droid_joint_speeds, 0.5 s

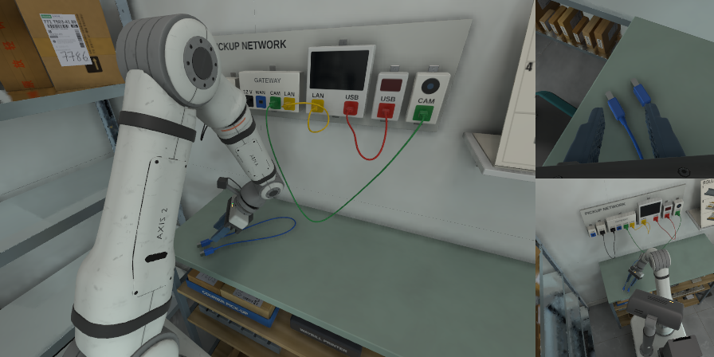R joints -5 24 125 43 64 28, 397 169 75, -38 58 -72, 81 58 4, 39. Torso joints 469. Base. Camera 44 -264 549, 72 50 -49, 55 -83 -4

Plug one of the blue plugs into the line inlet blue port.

[-0.01, 0.15, -0.01, 0.01, -0.04, -0.11, 0.64, 0.000, 0.000, 0.000, 0.000]
